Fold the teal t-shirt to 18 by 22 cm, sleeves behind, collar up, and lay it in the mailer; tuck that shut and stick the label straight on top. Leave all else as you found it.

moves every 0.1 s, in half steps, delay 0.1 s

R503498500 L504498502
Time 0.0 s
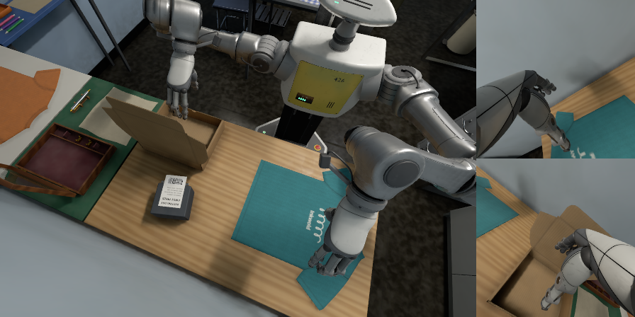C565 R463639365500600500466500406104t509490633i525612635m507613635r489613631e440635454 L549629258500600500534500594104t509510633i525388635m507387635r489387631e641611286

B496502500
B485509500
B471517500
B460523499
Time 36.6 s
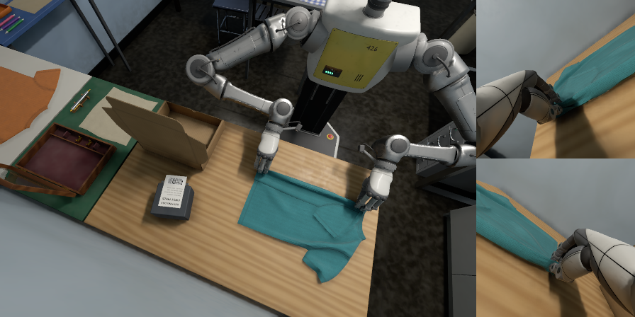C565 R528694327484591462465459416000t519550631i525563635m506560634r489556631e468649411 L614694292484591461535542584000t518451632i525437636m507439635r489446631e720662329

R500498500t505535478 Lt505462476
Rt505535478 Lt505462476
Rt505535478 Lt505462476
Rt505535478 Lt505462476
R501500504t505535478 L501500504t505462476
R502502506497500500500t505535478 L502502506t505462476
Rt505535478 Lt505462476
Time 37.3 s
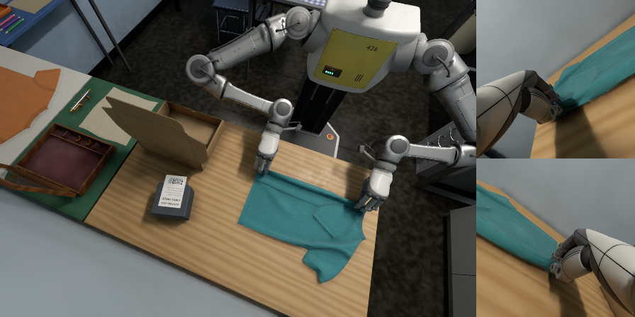C565 R528694327484591462465458416000t519550631i525563635m506560634r489556631e468650411 L614695292484591461535542584000t518451632i525437636m507439635r489446631e720662329

R501500502500500500500t505535478 Lt505462476
Rt505535478 Lt505462476
Rt505535478 Lt505462476
Rt505535478 Lt505462476
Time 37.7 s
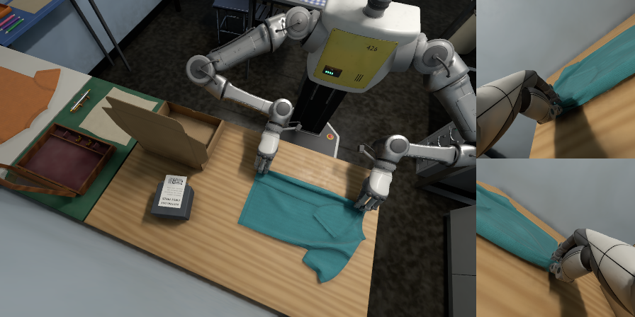C565 R529694327484591461465458416000t519550631i525563635m506560634r489556631e469650411 L614695292484591461535542584000t518451632i525437636m507439635r489446631e720662329

Rt505535478 Lt505462476
R500498503502500499500t504534478 L501498502503500500500t505463477
R501500502506500498500t502524487i497480491m500491496r500502500 L501500502506500498500t503474486i497521491m498510495r500498500
R501500502507500497500t499504498i499492497m500498499r500505500 L501500502507500497500t500494498i499510497m499504499r500495500
R501500502510500497500t498489503i500501500m500503501r500508500 L500500503509500495500t498510502i499500499m500497500r500491500
R500500503512500496500t498488503i500499500m500502501r500505500 L500498503512500496500i499502499m500499500r500495500
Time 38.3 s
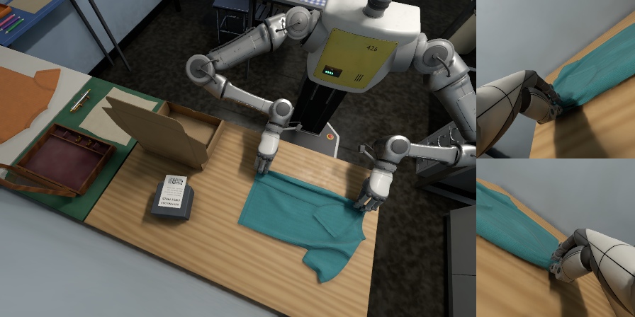C565 R529695328485592465464462415000t519549632i525563636m506560634r489558631e468649411 L614695292485592465535539585000t518452632i526437636m506439635r489443631e719661329

R501500504512500496500t497485503i500504500m500506501r500506500 L501498504512500496500t498512502i499498500m500496500r500494500
R502498506512500496500t499494501i500501500m500502500r500501500 L504498505512500496500t499506501i500499500m500498500r500498500
R502498506511500494500t499496500i500504500m500504500r500504500 L504498505512500496500t499505500i500495500m500496500r500495500e497478490
R502498506511500494500t500501499i500501500m500501500r500501500 L502498506511500494500t500500499i500498500m500499500r500499500
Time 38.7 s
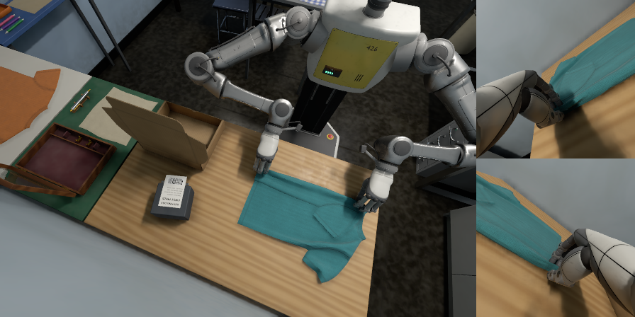C565 R529695329488596473463471412014t516535635i525565635m506565635r489565631e468646410 L614695293488596473537530588011t516464635i525437636m506436635r489436631e719659327

R502498506512500496500t500497500i500504500m500504500r500504500 L502498509511500494500t500503500i500496500m500496500r500496500
R503498507512500496500t500499500i500502500m500501500r500501500e498482494 L503498510512500496500t500501500i500498500m500498500r500498500
R504498512512500496500t499496500i500505500m500504500r500504500e498480494 L504496512512500496500t499505500i500495500m500495500r500495500
R505496516510500497500t500499500i500501500m500501500r500501500 L506496513512500496500t500502500i500498500m500499500r500498500
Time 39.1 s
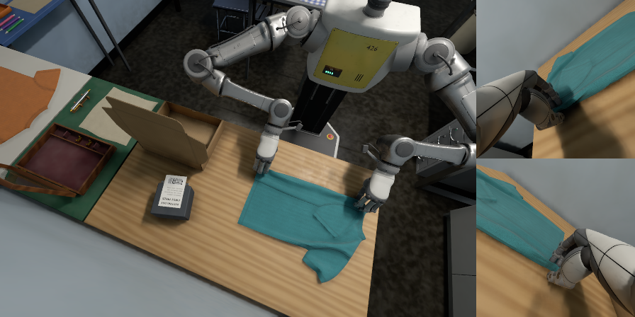C565 R529695330492598481462480410019t516533634i525568635m506568635r489568631e468643409 L615696294492598481538521590017t516466634i525433635m506432635r489432631e718655325

R508496519512500496500t499496500i500504500m500504500r500504500 L508498519512500496500t499504500i500496500m500496500r500496500
R509494521512500496500t500498500i500501500m500501500r500502500 L509494521509500495500t500502500i500498500m500498500r500498500
R509488518t499495500i500504500m500504500r500505500e503532507 L508488519507500497500t499505500i500495500m500495500r500495500
R510482512504498499500t500499500i500501500m500501500r500501500e514588517 L506482513506500498500t500502500i500499500m500499500r500499500
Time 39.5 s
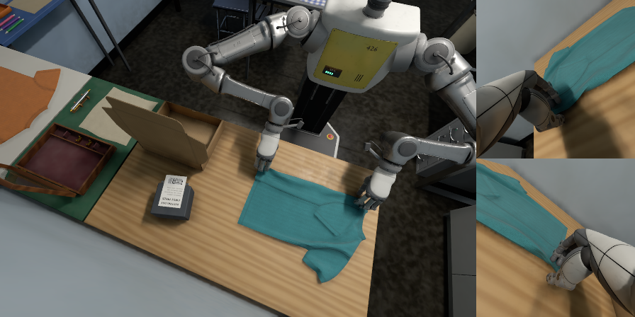C565 R531695334496599490462489408026t515530634i525572635m506571635r489572631e467643410 L617695299495599490538511592026t515470634i525428635m506428635r489428631e718651324

R508480509t499496500i500504500m500504500r500504500e539656523 L503478510t499504500i500496500m500496500r500496500
R502478509502500499500t500498500r500502500e563678521 L502476509503500497500t500502500
R496478508502502499500t500497500m500503500r500503500e567642510 L502476506t500503500i500497500m500497500r500497500
R498476504503502500500t500499500m500501500r500501500e558592492 L503472503502500499500t500501500
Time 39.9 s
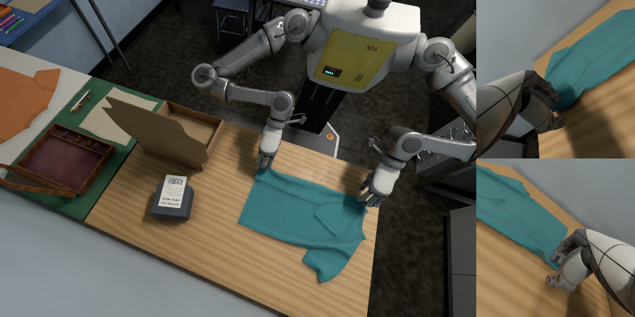C565 R533691336497600492463492408033t515526634i525575635m506575635r489576631e474667414 L617691301497600493538508592033t515474634i525424635m506424635r489424631e718649323

R500476503503502500500t500497500i500502500m500502500r500502500e545556482 L501474502504500499500t499503500i500497500m500497500r500497500
R500474500503502500500t500499500e532534476 L500474500t500501500i500499500m500499500r500499500
R500474500503500500500t500497500i500503500m500503500r500503500e522516477 L500474500503500497500t499503500i500497500m500497500r500497500
R500474500504500499500t500499500i500501500m500501500r500501500e515506477 L500472500t500501500i500501500m500501500r500501500
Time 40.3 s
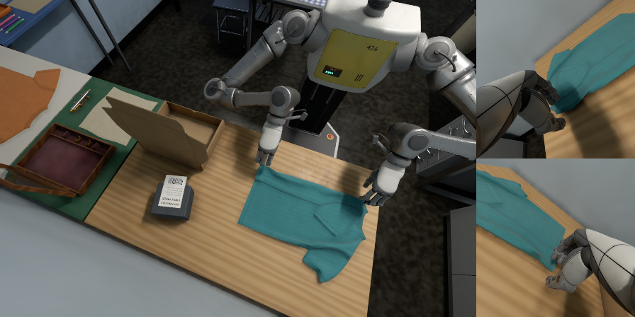C565 R532686336498600495461494408037t514524634i525577635m506577635r489578631e484681411 L618686301497600495538506592038t514476634i525422635m507422635r489421632e718644322

R500472500t500497500i500502500m500502500r500502500 L497472500503500500500t499504500i500497500m500497500r500497500
R499472498503500500500t500500499i500499500m500499500r500499500 L499474498504500499500t500501500i500501500m500500499r500500499
R497474497503500500500t500497500i500503500m500503500r500503500e491474479 L499472496t500503500i500497500m500497500r500497500
R497474497503500497500t500499500i500501500m500501500r500500499e483464483 L499472496502500499500t500499500i500499500m500499500r500499500
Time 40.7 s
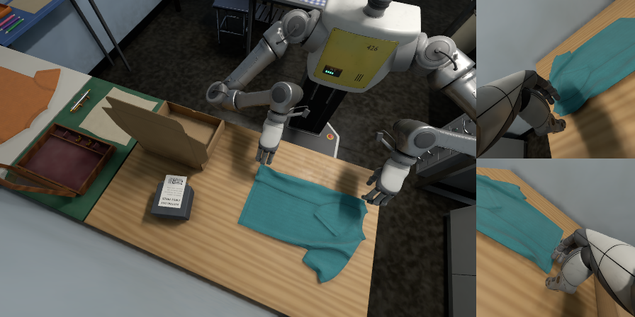C565 R532680336499600497461497408041t514522634i525579635m506579635r489580632e486681407 L617680301498600497538503592043t514479634i525420635m507420635r489419631e717640321

R499476496t499497500i500503500m500503500r500503500e483464485 L497476497503500497500t500502500i500497500m500497500r500497500
R498478494502500499500i500502500m500502500e487470487 L496478495
R496484495e491478492 L497484497m500499500r500499500
R497488497e489478496 L499488498
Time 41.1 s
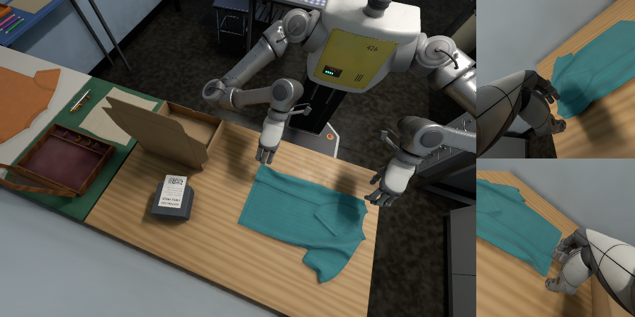C565 R531675335500600500461499408047t513519634i525582635m506582636r489582631e482673403 L617675299500600499538501592047t513480634i525418635m507417635r488417631e716635319

R500492500e490482498 L500492500501500502500
L500496500
hold
hold
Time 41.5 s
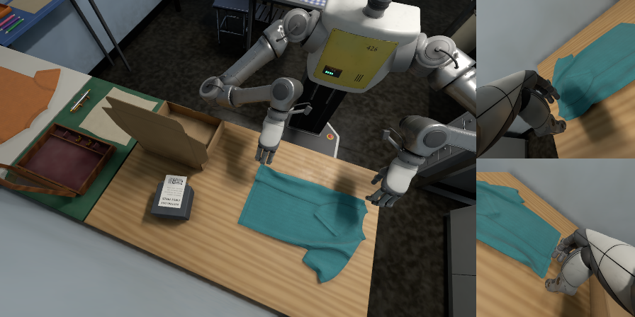C565 R531674334500600499461499408047t513519634i525582635m506583636r489583631e481670403 L617674299499600500538500592047t513481634i525417635m507417635r488417631e716635319

hold
R497498497e496490501 L496498498
R495498491e490480500 L491498489i500501500
R493500482e489476499 L485498481
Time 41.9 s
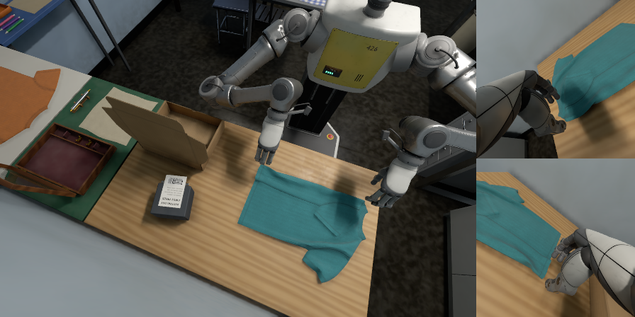C565 R531674333500600500461499408047t513519634i525582635m506583636r489583631e480670403 L616674298499600500538500592047t513481634i525417635m507417635r488417631e716635319

R491500476t500501500m500499500r500499500e489478499 L480500475t500499500m500501500r500501500
R487498472i500499500e486468498 L474498467499500498500
R485498466t500502500i500498500m500498500r500498500e483458495 L470498463t500498500i500501500m500501500r500501500
R482498458t500504500 L465498456t500497500i500502500r500501500
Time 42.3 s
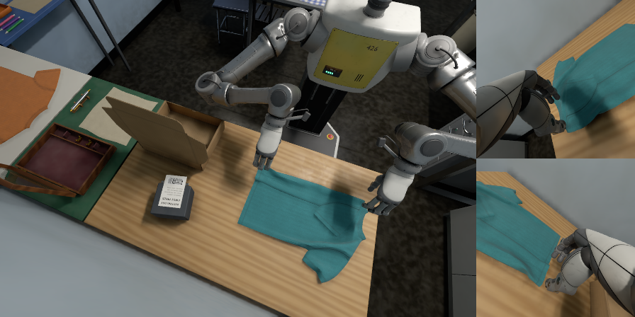C565 R529674328500600500461500408046t514520634i525582635m506582635r489582631e477664402 L611674291500600500538500592045t514480634i525418635m507418635r488418631e711635317

R481498454t501511498i500494499m500497499r500498500 L460498450t501490498i500506499m500502499r500502500
R480498452t499500500i500499500m500499500 L457498447t500499500i500501500m500500501
R481498454t500506499i500495499m500497499r500498500 L459498449t500494499i500504499m500502500r500502500e455500482
R481498454t499497501i500500501m500499500 L461498449t499503501i500499501m500500501e456498484
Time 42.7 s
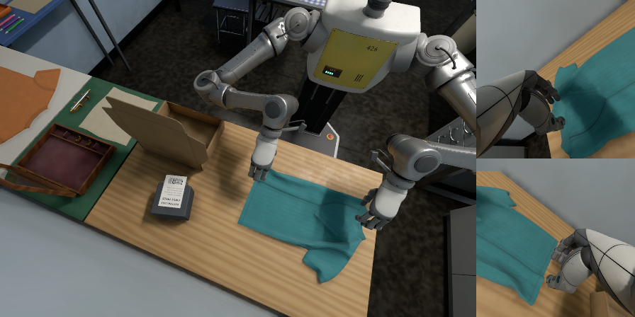C565 R524674317500600500461500408037t514525633i525578635m506579635r489580631e477660400 L602674280500600500538500592038t514475634i525422635m507419635r489419631e702637313

R482500458t500503500i500498500 L465498454m500502500e462502487
R490500475t499496501i500502501 L477498472
Ri500501500
hold
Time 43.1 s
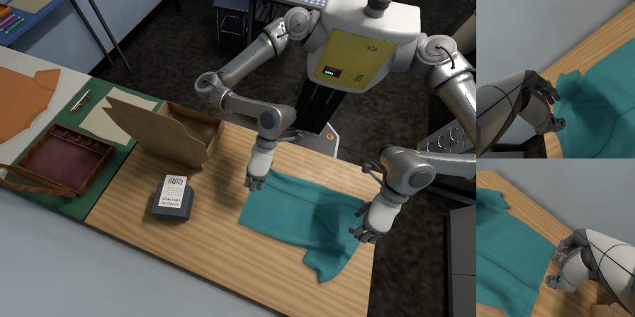C565 R521675309500600500461500408037t514525634i525577636m506578635r489579631e478658397 L596674272500600500538500592039t514477634i525421636m507421635r489420631e694636310

Rt500499500
L501498502498500501500
hold
R497498493t500501500i500499500m500499500r500499500 L494500489t500499500i500501500m500501500r500501500
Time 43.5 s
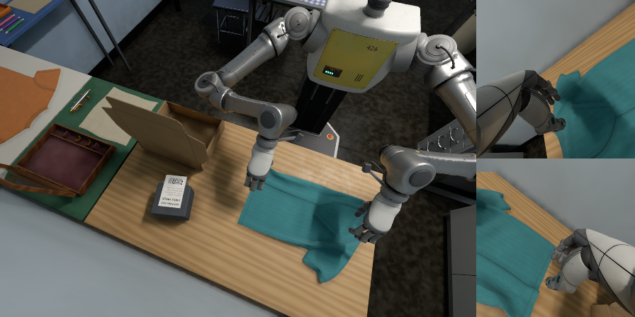C565 R521674310500600499461499408039t514523634i525578635m506578635r489579631e478658397 L596674272500600499538501592039t514477634i525421636m507421635r489420631e694636310

R490498475498500501500 L478500469498500501500
R484498461m500501500r500498500 L466500455t500498500i500503500r500502500
R482500458t501507499i500496499m500499500 L464500455t500499500i500501500m500501500
R483500460t500501500i500498500 L465500456t500499500i500502500r500502500
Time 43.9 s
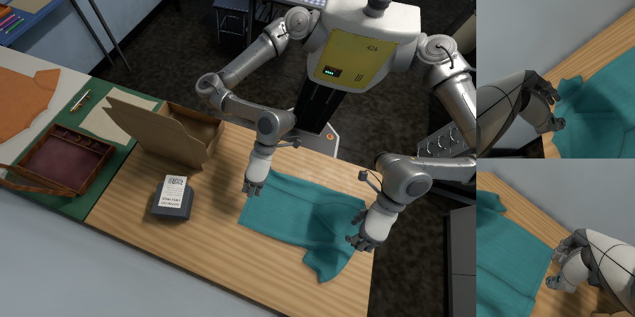C565 R519674303499600499462499408037t514524634i525577635m506578635r489577631e479658395 L591674265499600499539501592036t514475634i525423636m507422635r489422631e690637309

R484498464t500504499i500498500m500499500r500499500 L469498458m500502500
R485498466t501513497i499493499m500496499r500498500 L470498460i500502500m500501500r500502500
R485500466t500500501i500499500m500498500 L469500461t500495499i500504499m500502500
R486500467t499499500i500499500m500500501r500498500 L470500463497500500500t500499500i500501500e458496495
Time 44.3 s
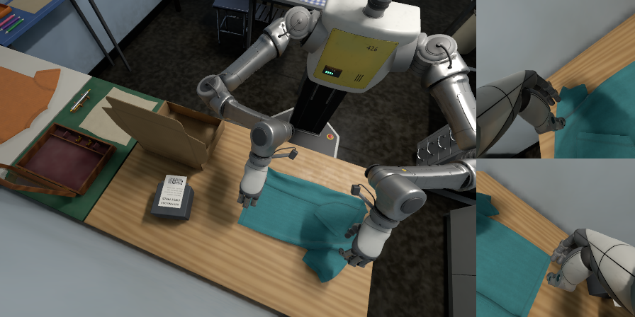C565 R514675294499600499462499408022t516534633i524571635m506575634r489575631e482656390 L583675254499600499539501592032t515474634i525426636m506424635r489424631e678637307

R486500470t500507499i500495499m500497500 L473500463t500496499i500503499r500501500e458492495
R486504470t500498500i500500501m500498500r500499500 L474502464t500491498i499505499m500503499r500501500
R487510472t499500500i500501500m500499500r500499500 L474508464t499500500i500501500m500501500r500501500
R489520473t499494502i500503501m500499501 L476520468t500497500i500502500m500502500r500501500
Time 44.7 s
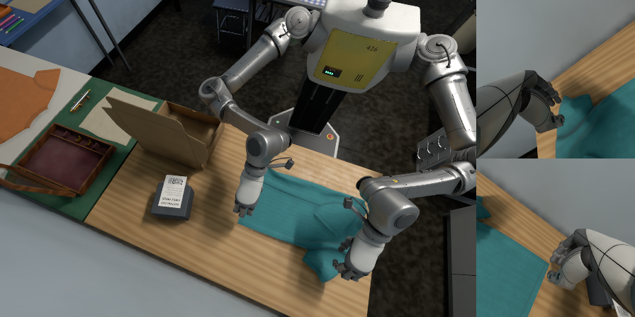C565 R512676288500600499461499408022t516533633i524570635m506573635r489574631e483655387 L577676247500600499539501592023t516468633i524430635m506426635r489425631e671635306

R488532476t499497501m500499500 L478534469t499504501i500497500
R491540479497500500500m500499500 L480542475497500503500
R495544484e509516498 L484544480
R496540488498500501500r500499500 L489540483
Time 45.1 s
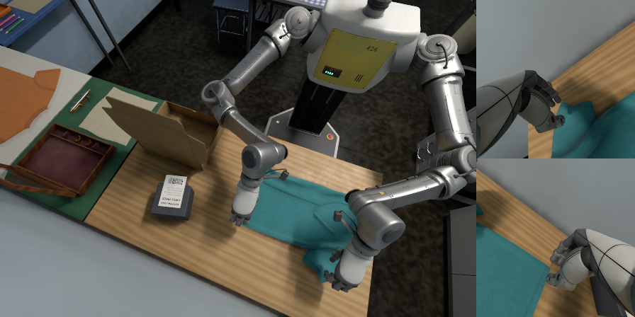C565 R509684282500600499462499408027t515529634i524572636m506572635r489573631e485658386 L572683240499600498539502592027t515471634i524428635m506427635r489426631e663639306

R495532491 L492532486
R497524493 L492524491
R496516495 L496516495
R499508498 L499508498
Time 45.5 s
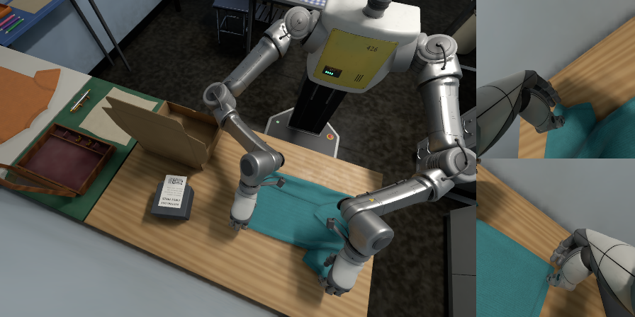C565 R508691280499600499462498408027t515529634i524572636m506572635r489572631e486660386 L570690237499600498539502592028t515471634i524427635m506427635r489426631e659643307

L500502500
hold
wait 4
L504498502
hold
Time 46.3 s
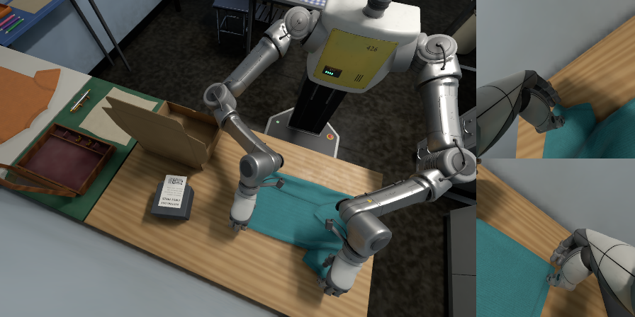C565 R508691280499600498462498408027t515529634i524572636m506572635r489572631e487661386 L570691236499600498539503592028t515471634i524427635m506427635r489426631e658643307

hold
hold
Re496488498
Re483460498
Re476440499
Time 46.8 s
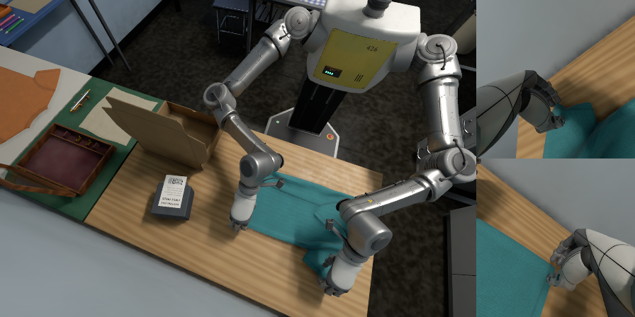C565 R508692280499600498461498408027t515529634i524572636m506572635r489572631e486660386 L570691236499600498539503592028t515471634i524427635m506427635r489426631e658644307

Re478436498
Re482434494
Re486438496
hold
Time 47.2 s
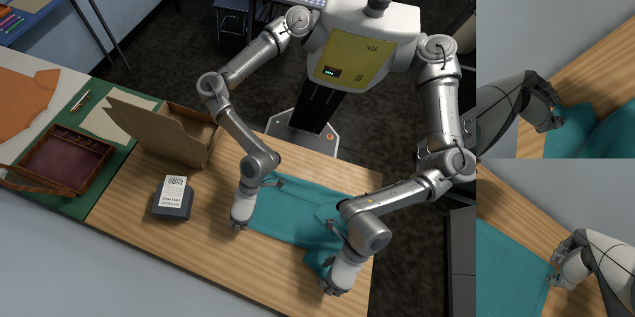C565 R508692280499600498462498408027t515529634i524572636m506572635r489572631e481647386 L570691236499600498539503592028t515471634i524427635m506427635r489426631e658644307

hold
hold
hold
R504502502 L503500503
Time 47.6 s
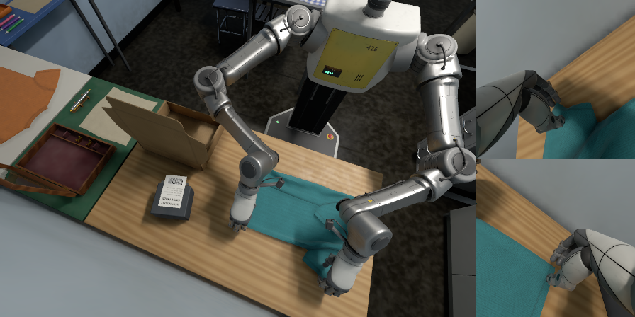C565 R507691280499600498461498408027t515529634i524572636m506572635r489572631e480642386 L570691236499600498539503592028t515471634i524427635m506427635r489426631e658643307

R504508502 L503506503m500499500
R501514502 L503514503
R501514502 L503518503t500501500
R503508503 L504516502
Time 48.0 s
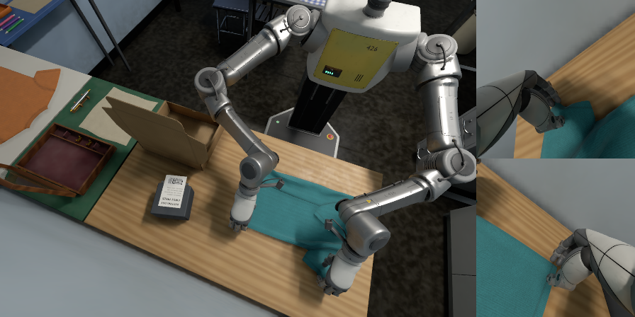C565 R508694280499600498462498408027t515529634i524572636m506572635r489572631e480644386 L570694237499600498539503592028t515472634i524427635m506427635r489426631e658645308

R503502503 L504514502
R503500503 L503512503
L501510504
R501500502 L501508504
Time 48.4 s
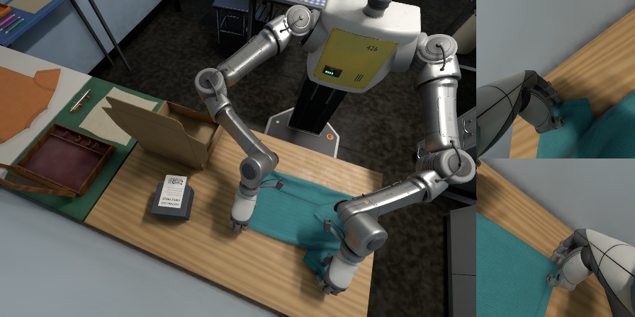C565 R508695280499600498462498408027t515529634i524572636m506572635r489572631e480644386 L571696237499600497539503592029t515472634i524427635m506427635r489426631e658646308

R500502500 L501508502t500501501i500499501
hold
R502502499
R503502500
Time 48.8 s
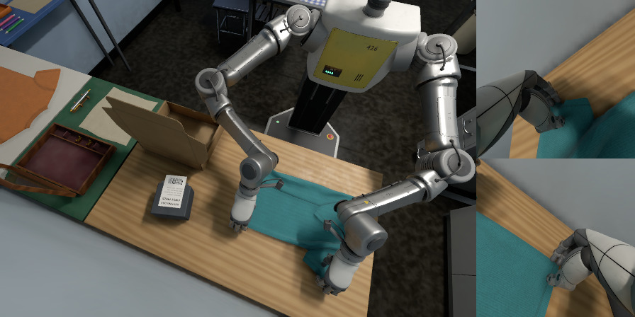C565 R508695280499600498461498408027t515529634i524572636m506572635r489572631e480645386 L571696237499600498539503592029t515472634i524426636m506427635r489426631e658647308

R501502502498498501500 L503506503
R501500502 Lm500499501
R501502502500500500500 L500506503500500500500
Lt500502500
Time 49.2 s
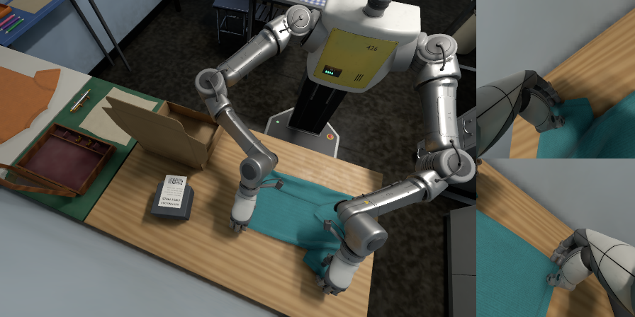C565 R508696280499600498462497407027t515529634i524572636m506572635r489572631e480645387 L571696237499600498538502592029t515472634i524426636m506426636r489426631e658646308

R500502500t500501500i500499500 Lt500501500i500502499m500501500
R501502502t500502500i500498500r500497500 L501504504t500497499i500503499r500503500
R503504503t501511497i500494498m500497499r500494500 L502504506t501490498i500506499m500503499r500507500
R504504505t502523493i499487496m500493498 L503506507t502477494i499512497m500507498r500506500
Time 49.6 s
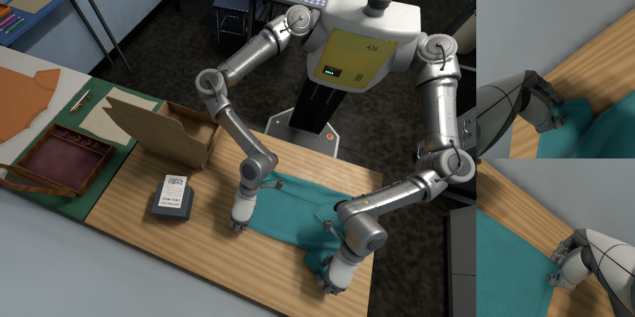C565 R508697280499600498462498407022t516532634i524569635m506572635r489569631e480646387 L571697237499600498539502592024t515469633i524430635m506428635r489429631e658647308

Rt504533486i498482493m500489496 Lt504465486i498519493m500510496
R501500504t504533483i498481492m500489496r500498500 L504504505t504464481i498521491m500512495r500502500
R502500506t502527486i498483493m500492497r500497500 L503502507t502475486i498517493m500509497r500503500
R502500506t503528484i498481492m500493497 L503502507t502474486i498519493r500503500
